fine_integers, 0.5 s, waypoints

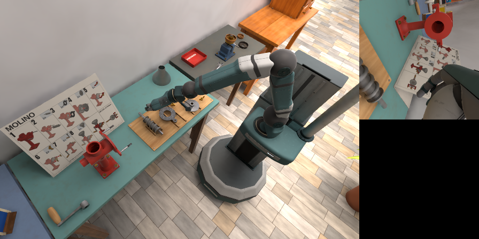R 450 -469 144, -7 -63 -77, 98 -18 6, 35, tips 15 12 124, 15 81 126, 6 44 74. Base. Camera 835 3 944, -44 -34 -83, -70 71 9
44969,-46949,14434,19986,16345,-6596,3497,1531,1225,12421,1533,8084,12562,598,4361,7442,0,0,0

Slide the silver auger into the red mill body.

48812,-44248,7538,16980,17303,-7690,3485,1535,1191,12398,1536,8103,12563,598,4283,7447,1,0,-1
